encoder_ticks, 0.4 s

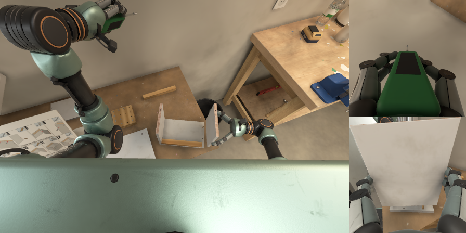R joints -4 22 69 111 -96 -24, 362 -176 145, 3 100 -1, 100 -3 0, 126, tips 0 -81 141, 12 79 143, -12 79 142. L joints 27 -1 139 13 -103 -42, 554 180 521, 87 -23 -44, -17 68 -71, 35, tips 0 26 145, 12 -26 146, -12 -26 146. Torso joints 806. Base. Camera 115 0 786, 42 0 -91, 1 -100 0
2000,2298,2838,3311,958,1779,126,0,-81,141,12,79,143,-12,79,142,2358,2034,3630,2194,879,1566,35,0,26,145,12,-26,146,-12,-26,146,806,0,0,2048

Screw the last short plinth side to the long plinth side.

2006,2287,2819,3302,960,1766,126,0,-31,149,12,43,151,-12,49,150,2360,2034,3631,2194,876,1566,20,0,-16,122,12,5,134,-12,11,127,807,0,0,2048
